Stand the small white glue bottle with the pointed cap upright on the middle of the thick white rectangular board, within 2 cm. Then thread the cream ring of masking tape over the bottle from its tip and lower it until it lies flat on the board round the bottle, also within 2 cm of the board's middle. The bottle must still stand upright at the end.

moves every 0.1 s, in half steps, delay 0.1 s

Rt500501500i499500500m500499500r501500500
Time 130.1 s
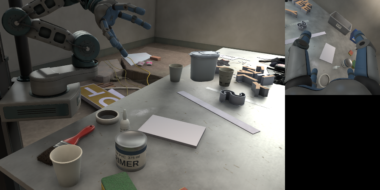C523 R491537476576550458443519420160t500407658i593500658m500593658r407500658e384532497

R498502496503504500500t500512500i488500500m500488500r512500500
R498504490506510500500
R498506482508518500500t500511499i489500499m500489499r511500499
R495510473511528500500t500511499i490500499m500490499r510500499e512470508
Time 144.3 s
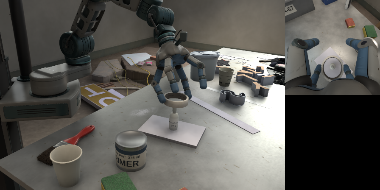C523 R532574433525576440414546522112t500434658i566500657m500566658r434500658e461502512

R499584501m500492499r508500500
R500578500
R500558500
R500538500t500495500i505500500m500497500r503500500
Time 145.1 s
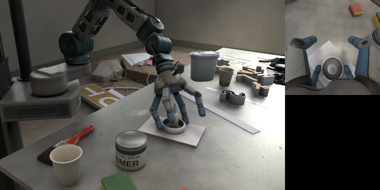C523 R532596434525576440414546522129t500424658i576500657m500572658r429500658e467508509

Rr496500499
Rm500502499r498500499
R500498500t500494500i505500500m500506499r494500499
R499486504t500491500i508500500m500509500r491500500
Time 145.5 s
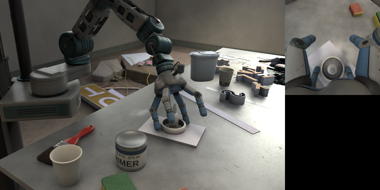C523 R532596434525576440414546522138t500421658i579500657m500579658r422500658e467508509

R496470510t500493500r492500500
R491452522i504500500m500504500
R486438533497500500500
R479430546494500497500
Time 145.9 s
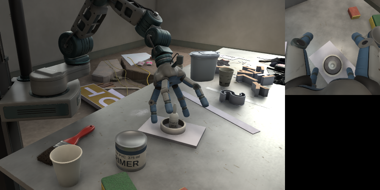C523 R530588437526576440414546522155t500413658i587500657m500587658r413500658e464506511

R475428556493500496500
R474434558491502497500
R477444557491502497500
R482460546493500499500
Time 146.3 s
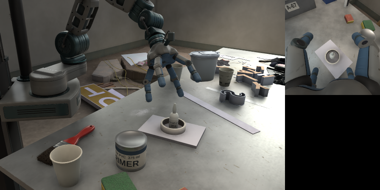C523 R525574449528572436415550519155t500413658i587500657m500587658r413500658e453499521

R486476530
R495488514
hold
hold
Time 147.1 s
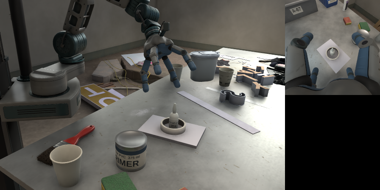C523 R523569454528569434416551518155t500413658i587500657m500587658r413500658e447497526

hold
hold
hold
hold
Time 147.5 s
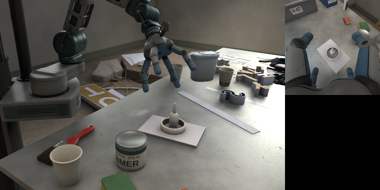C523 R523569454528569434416551518155t500413658i587500657m500587658r413500658e447497526

hold
hold
hold
hold
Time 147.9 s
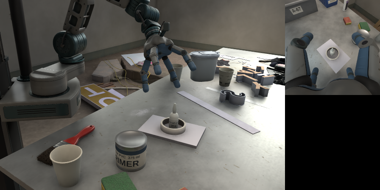C523 R523569454528569434416551518155t500413658i587500657m500587658r413500658e447497526

done
